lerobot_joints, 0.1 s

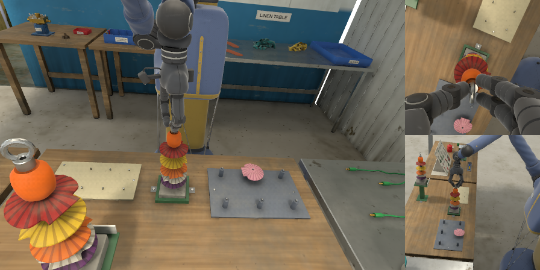R joints 142 7 -142 89 -47 52 -31, 826 -45 294, 0 0 -100, -95 -31 0, 9, tips 0 -16 177, 15 14 178, -15 17 178. Torso joints 535. Base. Camera 1361 -14 655, -80 8 -60, 4 100 9
{"j1.pos": 141.9, "j2.pos": 7.0, "j3.pos": -142.5, "j4.pos": 88.9, "j5.pos": -47.2, "j6.pos": 52.0, "j7.pos": -30.6, "grip.pos": 6, "thumb_x.pos": 0.0, "thumb_y.pos": -15.7, "thumb_z.pos": 177.0, "index_x.pos": 15.2, "index_y.pos": 14.0, "index_z.pos": 178.3, "middle_x.pos": -15.2, "middle_y.pos": 16.9, "middle_z.pos": 177.7, "t1.pos": 535.4, "forward.pos": 0.0, "left.pos": 0.0, "turn_left.pos": 0.0}

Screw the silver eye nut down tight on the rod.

{"j1.pos": 141.6, "j2.pos": 7.5, "j3.pos": -141.7, "j4.pos": 88.9, "j5.pos": -48.4, "j6.pos": 51.7, "j7.pos": -27.2, "grip.pos": 3, "thumb_x.pos": 0.0, "thumb_y.pos": -16.7, "thumb_z.pos": 177.0, "index_x.pos": 15.2, "index_y.pos": 9.0, "index_z.pos": 178.3, "middle_x.pos": -15.2, "middle_y.pos": 12.9, "middle_z.pos": 178.7, "t1.pos": 535.4, "forward.pos": 0.0, "left.pos": -0.1, "turn_left.pos": 0.0}
